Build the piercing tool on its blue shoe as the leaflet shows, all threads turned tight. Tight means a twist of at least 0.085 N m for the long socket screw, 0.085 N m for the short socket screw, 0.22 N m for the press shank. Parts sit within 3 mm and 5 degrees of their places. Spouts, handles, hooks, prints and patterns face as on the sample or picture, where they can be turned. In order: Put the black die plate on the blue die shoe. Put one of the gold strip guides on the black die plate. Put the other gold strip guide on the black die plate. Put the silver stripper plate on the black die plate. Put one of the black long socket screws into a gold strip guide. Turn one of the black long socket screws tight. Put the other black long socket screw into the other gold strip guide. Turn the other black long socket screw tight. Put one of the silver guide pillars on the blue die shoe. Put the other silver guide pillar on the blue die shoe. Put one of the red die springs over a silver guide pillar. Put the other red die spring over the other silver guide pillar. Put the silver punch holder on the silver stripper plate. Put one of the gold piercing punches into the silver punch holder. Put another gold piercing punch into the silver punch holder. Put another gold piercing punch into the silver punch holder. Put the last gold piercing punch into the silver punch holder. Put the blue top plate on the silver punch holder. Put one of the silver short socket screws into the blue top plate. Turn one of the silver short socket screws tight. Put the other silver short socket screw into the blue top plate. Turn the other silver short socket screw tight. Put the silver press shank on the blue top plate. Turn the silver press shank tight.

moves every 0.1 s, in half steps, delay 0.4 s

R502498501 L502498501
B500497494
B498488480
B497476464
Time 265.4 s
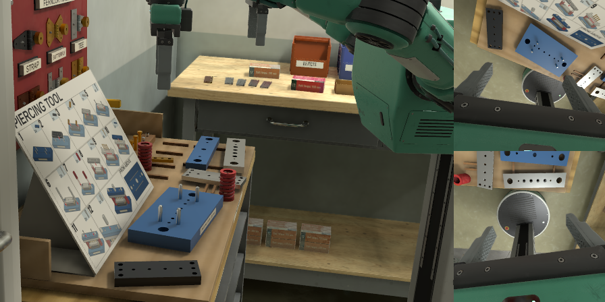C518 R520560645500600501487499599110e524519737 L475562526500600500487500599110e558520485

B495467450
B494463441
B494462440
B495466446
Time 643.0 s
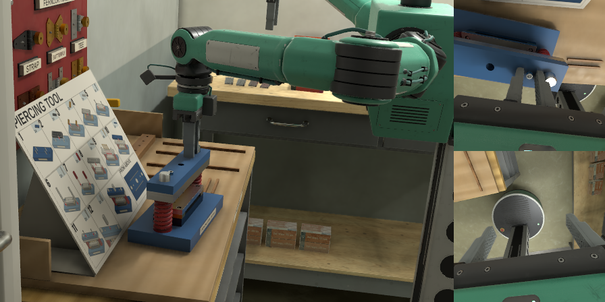C518 R534560714500600500515500599110e574525796 L488606562501600500523500597014e556546500

L502498501499422502500e499490502
L502498501499406502500
L502496501500400500500
L503498499500400500500
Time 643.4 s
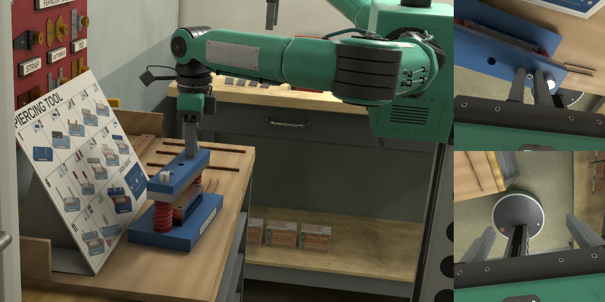C518 R534560714500600500515500599110e574525796 L488606562502600500496500600014e556546500

L502498501500400500500
L502498501498400499500e496492502
L502498501498400499500
L503498502500400500500
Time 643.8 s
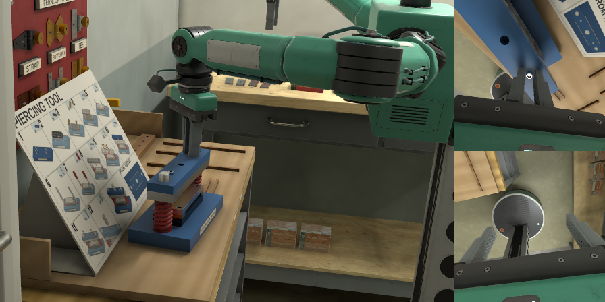C518 R534560714500600500515500599110e574525796 L488606562501600501432500573014e557546500

L504498501500400500500e499496502
L503496499500400500500
L502496501500400500500
L502498501498400499500
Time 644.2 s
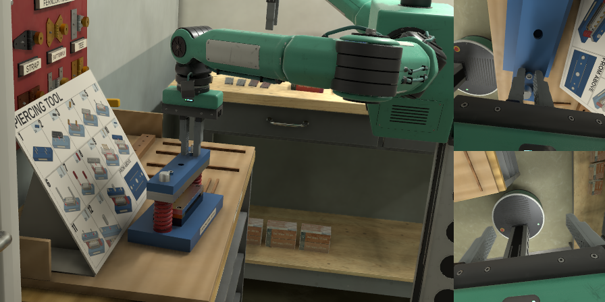C518 R534560714500600500515500599110e574525796 L488606562501600501400501505014e557546500

L502500501498398499500e495490504
L502498501497398501500
L502496501497400501500
L504498501500400500500
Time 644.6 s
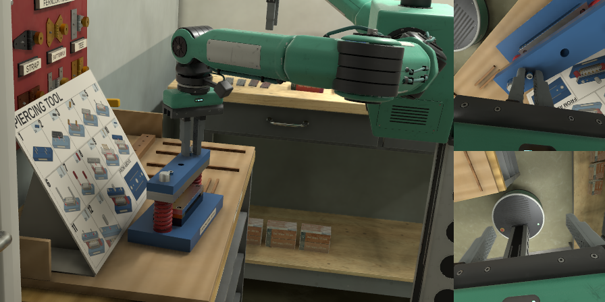C518 R534560714500600500515500599110e574525796 L488606562501600501424502434014e557545500

L503498499500400500500
L502498501500400500500e495494504
L502498501498400499500
L502496501498398499500
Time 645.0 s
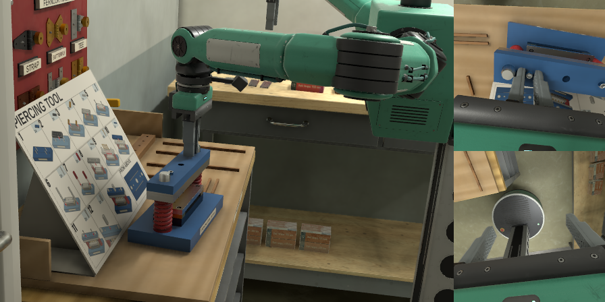C518 R534560714500600500515500599110e574525796 L488606562501600500492500400014e557545500

L502498501499398502500e495496504
L504498501499400502500
L504498501500400500500
L502498501498402499500e496492502
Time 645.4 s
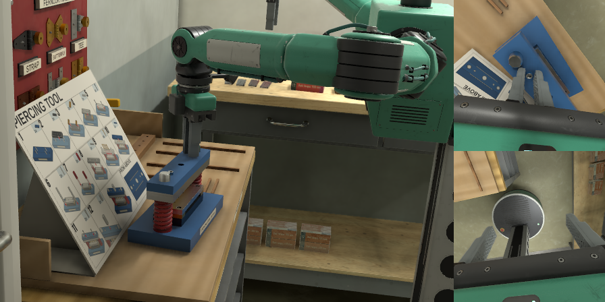C518 R534560714500600500515500599110e574525796 L488606562501600501564500423014e557544500

L502498501498420499500
L502496501500440500500
L502498501500468500500
L502498501500490500500
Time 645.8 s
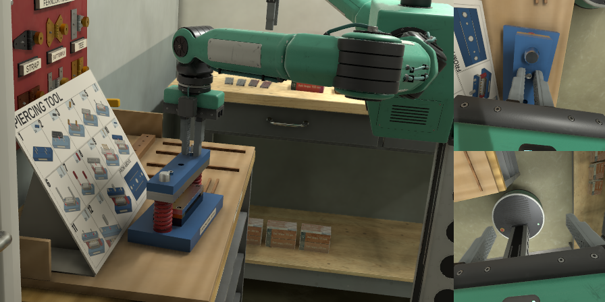C518 R534560714500600500515500599110e574525796 L488606562501600500599500489014e557544500

hold
hold
L503498499500510500486
L503498499500522500500
